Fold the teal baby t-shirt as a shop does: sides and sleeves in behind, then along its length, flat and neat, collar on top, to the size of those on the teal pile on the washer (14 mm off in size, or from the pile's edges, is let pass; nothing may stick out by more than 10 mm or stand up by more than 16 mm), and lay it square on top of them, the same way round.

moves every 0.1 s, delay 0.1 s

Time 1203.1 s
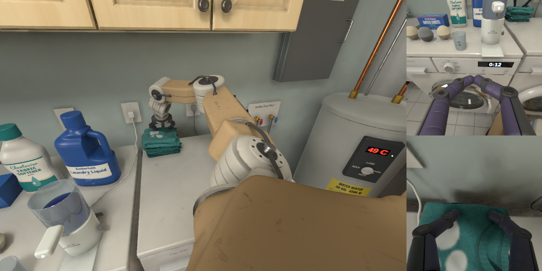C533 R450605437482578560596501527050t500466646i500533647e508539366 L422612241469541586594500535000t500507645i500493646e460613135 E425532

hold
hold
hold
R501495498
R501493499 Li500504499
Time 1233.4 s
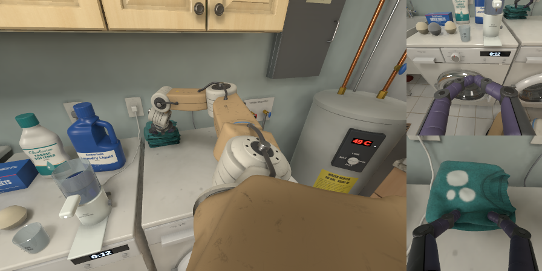C533 R452606428482570569597501524047t500468646i500531646e517544368 L422612241469541586594500535000t500507645i500493646e460613135 E425532

R501501499
R501498499i500501501
hold
hold
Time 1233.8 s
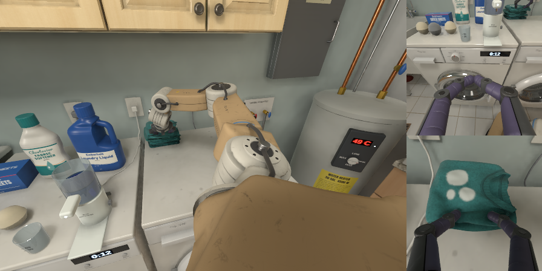C533 R452607428482570569597501524046t500468647i500531646e517544368 L422612241469541586594500535000t500507645i500493646e460613136 E425532

hold
Rt500500499
hold
Rt500499499
R500498499i500501500
R500498500
R500498501
R500498502t500500501
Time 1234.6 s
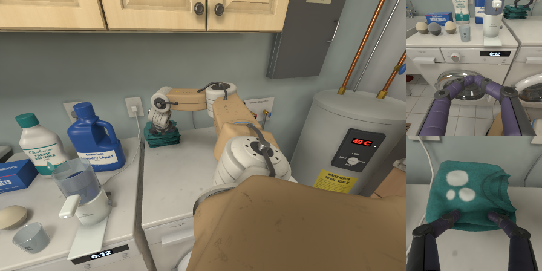C533 R452607428482570569597500524047t500468645i500531647e516544368 L422612241469541586594500535000t500507645i500493646e460613135 E425532

R500498502
R500499502
R500499502
R500498502
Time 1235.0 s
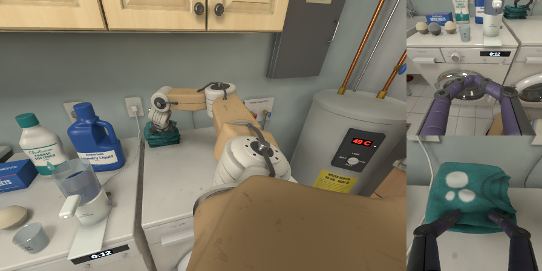C533 R452607430482571569597501524047t500468646i500532647e516544368 L422612241469541586594500535000t500507645i500493646e460613135 E425532

R500498501
R500498501
R500498501
R500498501
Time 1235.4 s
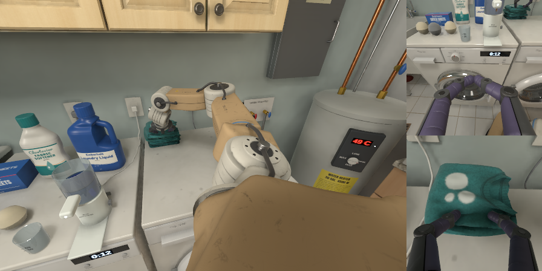C533 R452607431482571569597501524047t500468646i500532647e515544368 L422612241469541586594500535000t500507645i500493646e460613135 E425532

hold
Ri500500499
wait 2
R501498498
R501498497
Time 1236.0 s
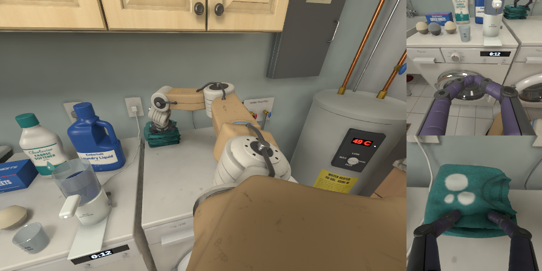C533 R452607431482570569597501524047t500468646i500532646e515544367 L422612241469541586594500535000t500507645i500493646e460613135 E425532

R502498496i500500501
R502498495
R502498495
R502498495t500500499 Li500503498
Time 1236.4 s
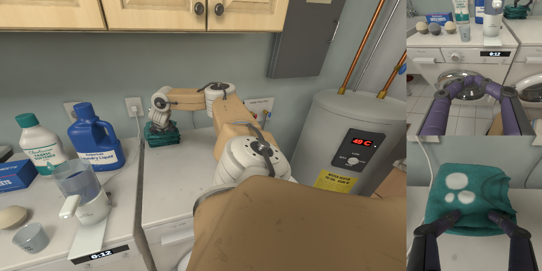C533 R452606429482570569597501524047t500468646i500532647e516544367 L422612241469541586594500535000t500507645i500493646e460613135 E425532

R502498496
R501497496
R501497495 Li500503499
R501497495
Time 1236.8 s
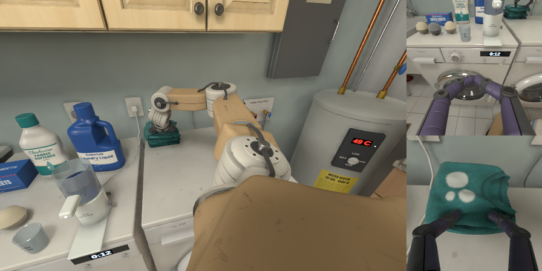C533 R452606428482570569597501524047t500468645i500532647e516544367 L422612241469541586594500535000t500507645i500493646e460613135 E425532

R501494496
R501490497t500500501
R501488497
R501488498
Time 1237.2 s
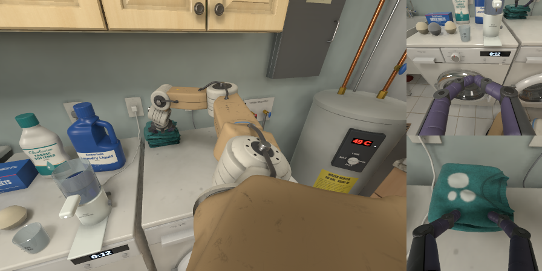C533 R452604427482570569597501524047t500468646i500532647e517543367 L422612241469541586594500535000t500507645i500493646e460613135 E425532

R501489498498502502500
R501491498496505504500t500501500i500499500
R502492498494508506500 Li500504499
R503492499492511507500t500502500i500498500
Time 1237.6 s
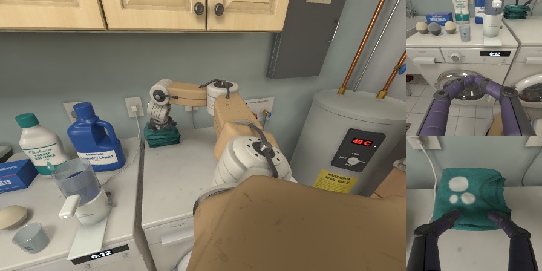C533 R453600427483573566598507518046t500468646i500531647e516542367 L422612241469541586594500535000t500507645i500493646e460613135 E425532

R504492499491512509500t500501500i500499500
R504492500491512509500t500502500i500498500
R506493500491512508500t500500499i500499500
R506493499491512508500
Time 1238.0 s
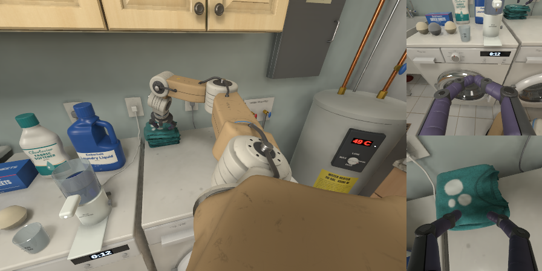C533 R454598427484579559598520499043t500470646i500530647e515540367 L422612241469541586594500535000t500507645i500493646e460613135 E425532

R506493499491512509500
R507493500491512509500t500501500i500498499
R508494500491512509500i500499500
R508494500492511508500t500499501
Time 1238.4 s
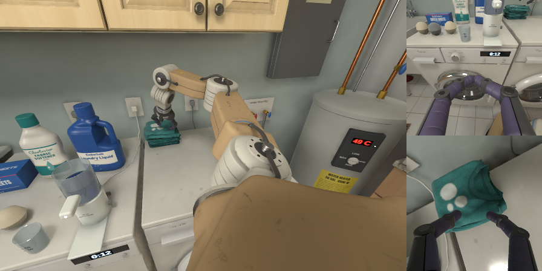C533 R456597427483584552594530482042t500470645i500529646e515540367 L422612241469541586594500535000t500507645i500493646e460613135 E425532

R508495500492511508500t500502500i500494499
R508495499491512508500t500501500i500499500
R508496499491512508500
R507496500491512509500t500501500
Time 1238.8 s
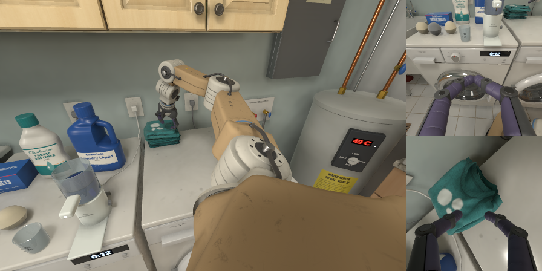C533 R460595427481588544583538460039t500471646i500527646e516539367 L422612241469541586594500535000t500507645i500493646e460613135 E425532

R508496500491512509500
R508497499491512508500t500500501i500499500
R507497499491511508500t500501500i500499500
R506498499491511509500
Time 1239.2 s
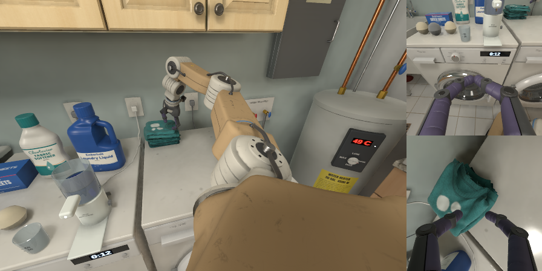C533 R462595428476590536570541442038t500472646i500527647e516538367 L422612241469541586594500535000t500507645i500493646e460613135 E425532

R507498499491512509500
R507499499491512508500t500501500i500499500
R507498499492512508500
R506498499492512508500
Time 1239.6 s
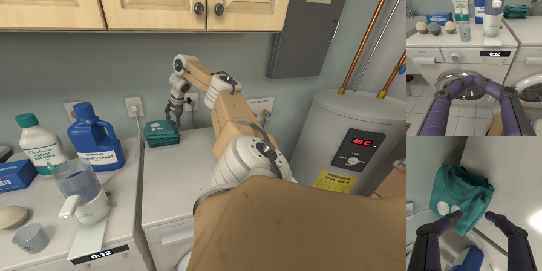C533 R464595428471591529556541428037t500473646i500526646e517538367 L422612241469541586594500535000t500507645i500493646e460613135 E425532

R507498499491512509500t500504499i500494499
R506499498491511509500t500501500i500499500
R507499499491511509500t500504499i500495499
R507499499491511508500t500500501i500500501
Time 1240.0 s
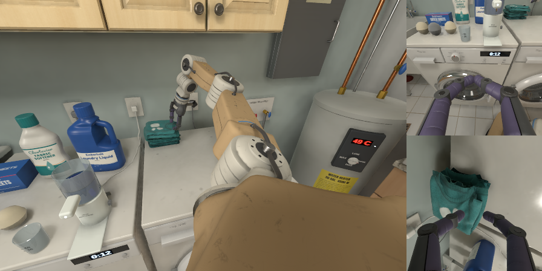C533 R467595428463590523535536413031t500475645i500523646e518539367 L422612241469541586594500535000t500507645i500493646e460613135 E425532

R506499498491511508500i500502501
R506500498492512508500i500502501
R508501498492512509500i500501500
R508500498491512509500t500501500
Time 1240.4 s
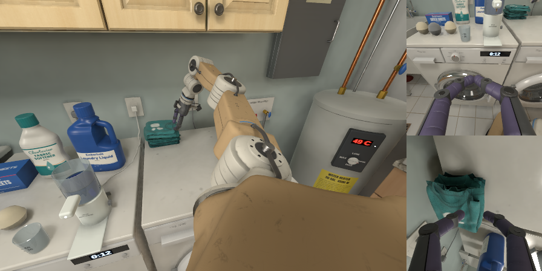C533 R469596428456588519515528405032t500475646i500524647e521540367 L422612241469541586594500535000t500507645i500493646e460613135 E425532

R507500498491512509500
R506501498491511509500i500499500
R507502498491511508500
R506501498492511508500
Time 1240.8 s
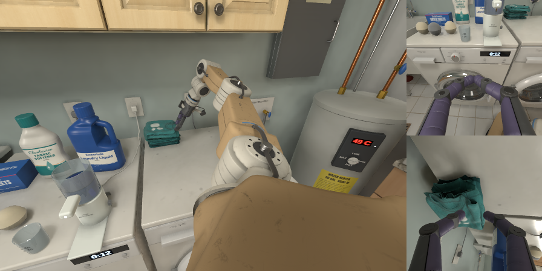C533 R471597427448584515496516401030t500476646i500523647e524542367 L422612241469541586594500535000t500507645i500493646e460613135 E425532

R504500498495507505500
hold
hold
hold
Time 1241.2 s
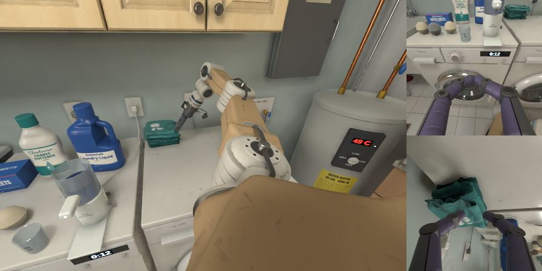C533 R472597427445582515490511401030t500476646i500523647e526543367 L422612241469541586594500535000t500507645i500493646e460613135 E425532

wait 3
R501499497
hold
hold
R500498498
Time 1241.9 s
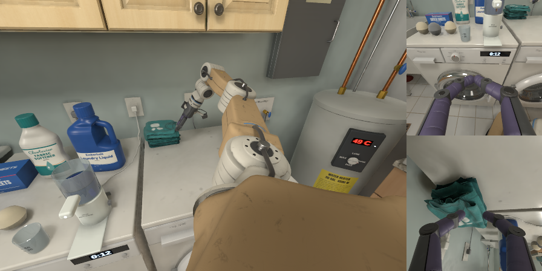C533 R472597427445582515490511401030t500476646i500523647e527543367 L422612241469541586594500535000t500507645i500493646e460613135 E425532

hold
B502496500
B507485500
B513471500
B517461500
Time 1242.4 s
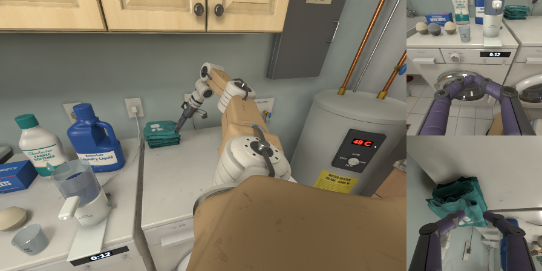C532 R472597428445582515490512401030t500476646i500523647e526543371 L422612242469541586594500535000t500507645i500493646e459613139 E425532

B518460500
B515468500
B508482500
hold
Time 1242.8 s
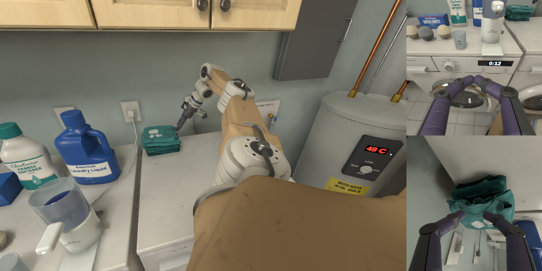C533 R472598427445582514490511401030t500476646i500523647e528543365 L422612240469542585594500535000t500507645i500493646e460612133 E425532

hold
R501498496500500501500
hold
R500501501
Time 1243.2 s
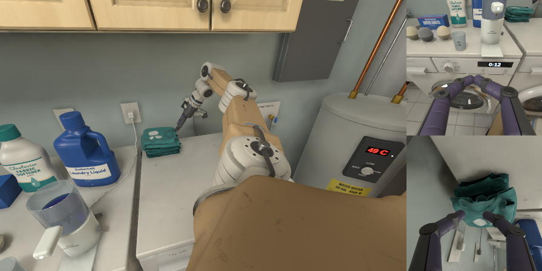C533 R472597427445582515490511401030t500476646i500523647e527543367 L422612241468541586594500535000t500507645i500493646e460613135 E425532

hold
hold
hold
hold
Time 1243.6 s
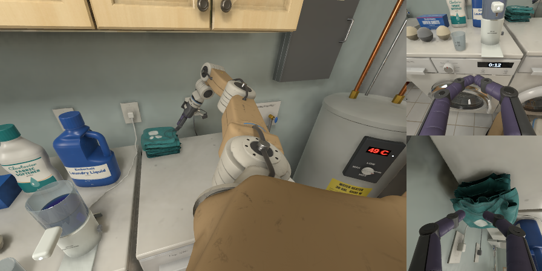C533 R472597427444582515490511401030t500476646i500523647e527543367 L422612241469541586594500535000t500507645i500493646e460613135 E425532

hold
R497501498t500502500i500499500
R494503497500499500500
R492504497501498500500t500505498i500493498
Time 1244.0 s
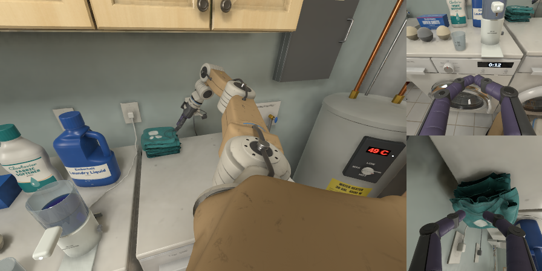C533 R470598427444582514490511401028t500478646i500522647e526543367 L422612241469541586594500535000t500507645i500493646e460613135 E425532

R493504498t500501500i500499500
R494504498501499500500t500504499i500495499
R495504498t500499501i500501501
R496504498t500503499i500495499
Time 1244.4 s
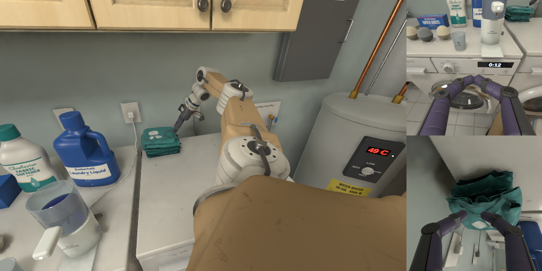C533 R468601427444582514492512401021t500481646i500518646e526544367 L422612241469541586594500535000t500507645i500493646e460613135 E425532

R497504498500499500500t500500501i500501501
R497504498
R497504498 Li500503498
R499504498i500501500
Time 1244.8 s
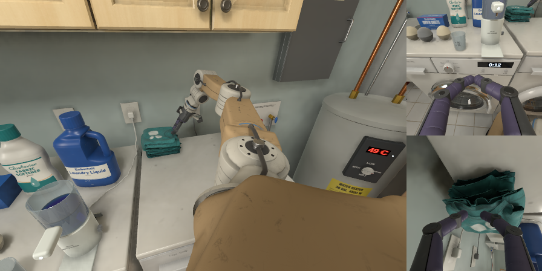C533 R466603427444582514493512401021t500481646i500519647e525545367 L422612241469541586594500535000t500507645i500493646e460613135 E425532

R500504498
R500503498 Li500503499
R500503498
R500501498
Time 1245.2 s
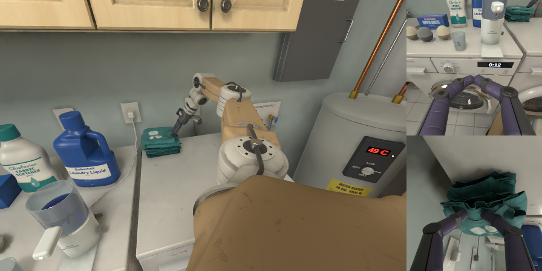C533 R465606427444582514493512401021t500481647i500519647e525545367 L422612241469541586594500535000t500507645i500493646e460613135 E425532

hold
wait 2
R500499498
hold
R501500498
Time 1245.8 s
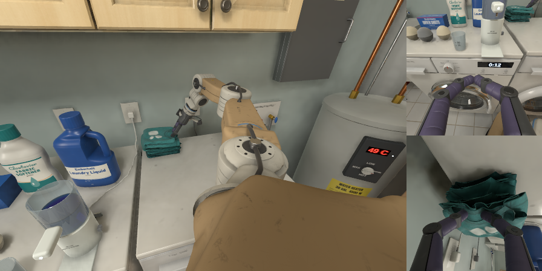C533 R465606427444582514493512401021t500481647i500519647e525546367 L422612241469541586594500535000t500507645i500493646e460613135 E425532

R501500498501500500500
R501500498
hold
R501500498
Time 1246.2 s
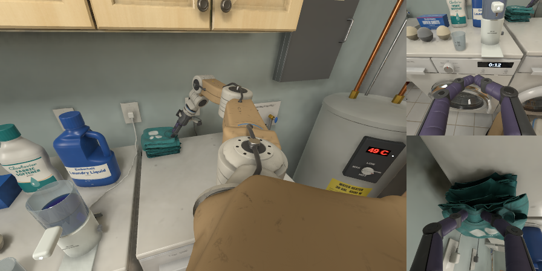C533 R465607427444582514493512401021t500481647i500519647e527546367 L422612241469541586594500535000t500507645i500493646e460613135 E425532

hold
R501500499
R501498499
Li500504498
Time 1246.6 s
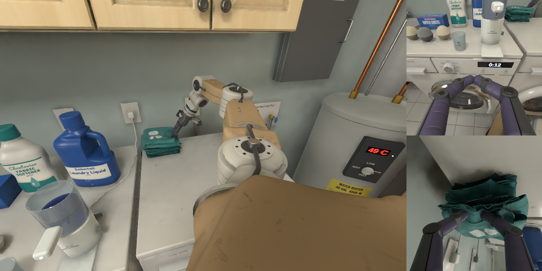C533 R465607427444582514493512401021t500481647i500518646e527546367 L422612241469541586594500535000t500507645i500493646e460613135 E425532

Ri500502501
hold
Li500504499
hold
R500499499499501500500i500501500
R500499499498503500500
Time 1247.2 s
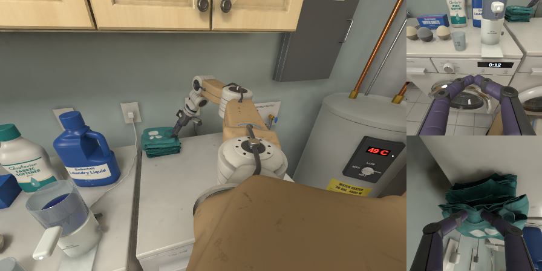C533 R465607427444582514492512401021t500481647i500519647e526546367 L422612241469541586594500535000t500507645i500493646e460613135 E425532

R500499498496504500500
R501499498496505500500
R500499498496505500500t500499499
R501499499496505500500
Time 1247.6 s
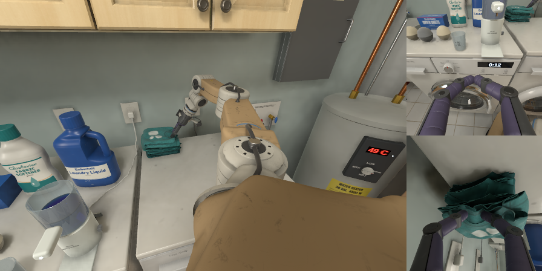C533 R465607427445583513487507401021t500481646i500519646e524546367 L422612241469541586594500535000t500507645i500493646e460613135 E425532

R501499499496504500500
Ri500501501
hold
hold
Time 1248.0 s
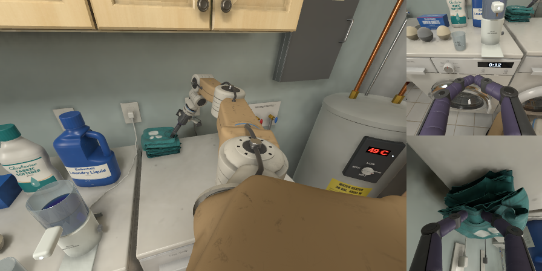C533 R465607427446583512482503402022t500481645i500519647e521545368 L422612241469541586594500535000t500507645i500493646e460613135 E425532

Rt500503501i500495500
Ri500494500
Rt500504501i500494500
Rt500506500i500494500
R500499498t500506499i500494499
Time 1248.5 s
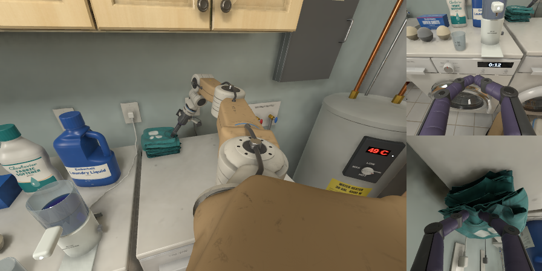C533 R465607427446583512482503402014t500483647i500514647e521545368 L422612241469541586594500535000t500507645i500493646e460613135 E425532

Rt500507499i500493499
Rt500506500i500494500 Li500503498
Rt500505500i500495500
Rt500506499i500493499
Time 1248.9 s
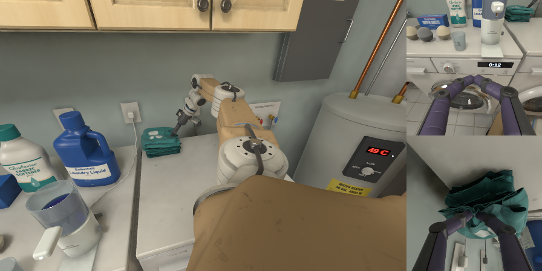C533 R465607427446583512482503402002t500490647i500509648e521545368 L422612241469541586594500535000t500507645i500493646e460613135 E425532

Rt500507499i500492499 Li500503499
Rt500504498i500494497
Rt500510496i500485493
Rt500516492i500476488
Rt500519491i500473486
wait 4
R500498499
hold
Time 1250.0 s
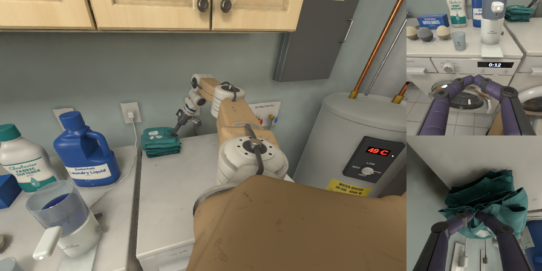C533 R465607427446583512482503402000t500491647i500508648e520545368 L422612241469541586594500535000t500507645i500493646e460613135 E425532

Li500504498
hold
Li500504499
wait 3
R501497499501500501500
R501495499502500501500
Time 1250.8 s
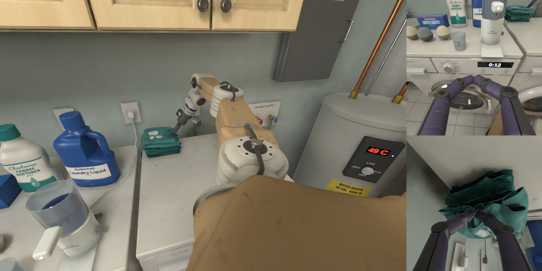C533 R465607427445583512482503402000t500491647i500508648e521545368 L422612241469541586594500535000t500507645i500493646e460613135 E425532

R501494499
R500493499502500500500
R499494499502500500500
R501494499502500501500
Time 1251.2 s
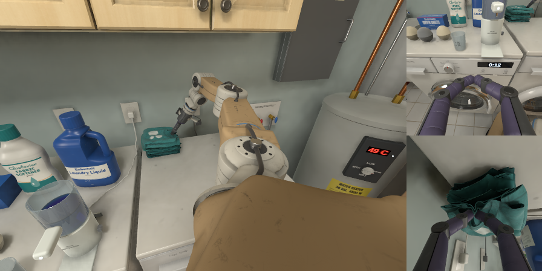C533 R465605428445582514482505402000t500491647i500508648e523545367 L422612241469541586594500535000t500507645i500493646e460613135 E425532

R501494499502500501500
R501493499
R500493499502500500500
R499494499502500501500
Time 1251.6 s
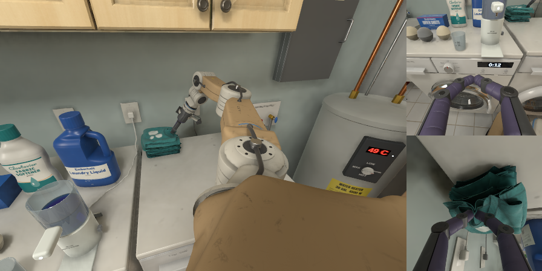C533 R465603428445582516482508402000t500491647i500508648e525545367 L422612241469541586594500535000t500507645i500493646e460613135 E425532

R500494499502500501500
R501494499502500500500
R501495499
hold
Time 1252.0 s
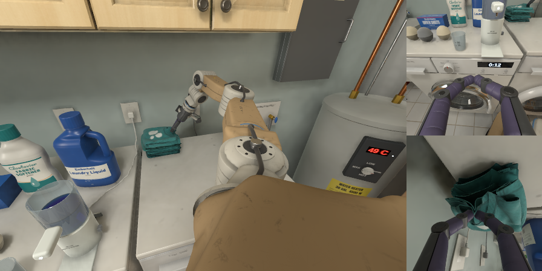C533 R465602429445581518482510402000t500491647i500508648e527545367 L422612241469541586594500535000t500507645i500493646e460613135 E425532

hold
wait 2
R501497498
R500496497
R500495497
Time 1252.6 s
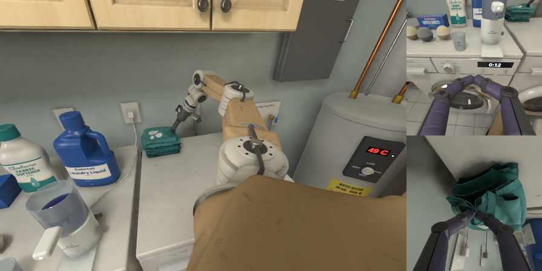C533 R465601428445581518482510402000t500491647i500508648e527545367 L422612241469541586594500535000t500507645i500493646e460613135 E425532

R500494497
R500494497
R500495497
R500495497
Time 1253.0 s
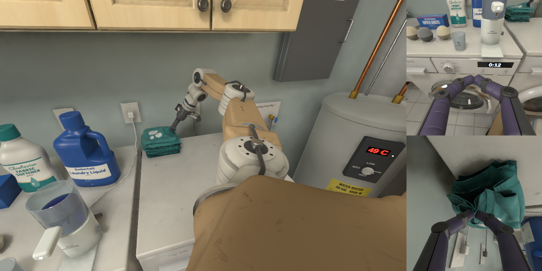C533 R464600428445581518482510402000t500491647i500508648e527545367 L422612241469541586594500535000t500507645i500493646e460613135 E425532

R500495497
R500494497
R500495498
R500496498
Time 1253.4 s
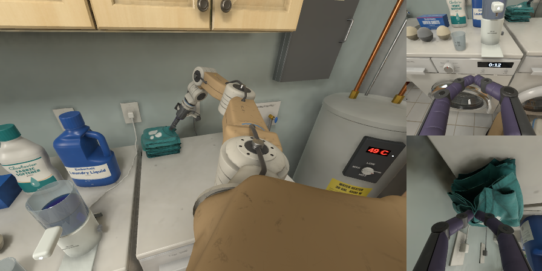C533 R464598428444581519482510402000t500491647i500508648e527544367 L422612241469541586594500535000t500507645i500493646e460613135 E425532

hold
hold
hold
R502500498503500501500
R502501496505500501500
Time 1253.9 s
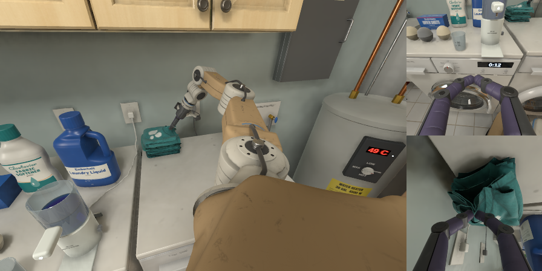C533 R464599428444581519482511402000t500491647i500508648e529545367 L422612241469541586594500535000t500507645i500493646e460613135 E425532

R502502494506500501500
R502501494506500501500
R502501495506500501500
R502501495505500502500
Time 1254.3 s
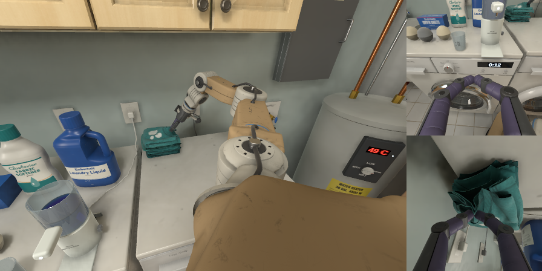C533 R465600426444579526482519403000t500491647i500508648e536546365 L422612241469541586594500535000t500507645i500493646e460613135 E425532

R502502496505500502500
R501502496506500501500
R501502496506500501500
R502501496505500501500
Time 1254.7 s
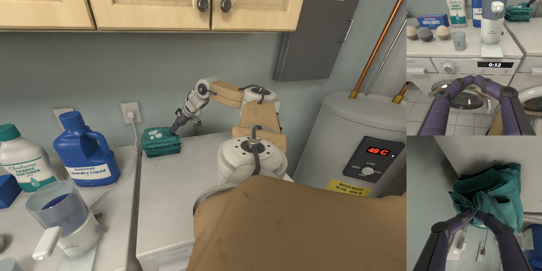C533 R465601425443576532482526405000t500491647i500508648e542546364 L422612241469541586594500535000t500507645i500493646e460613135 E425532

R502501497504500501500
R502502497505500501500
R501502497505500501500
R502502496505500501500
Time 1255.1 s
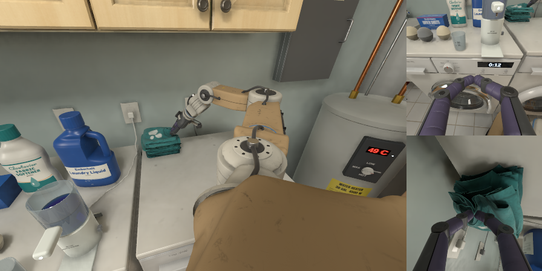C533 R465603424442572538481533407000t500491647i500508648e547546362 L422612241469541586594500535000t500507645i500493646e460613135 E425532

R501502497505500501500
R501501497504499501500
R502500498503500501500
R501499498
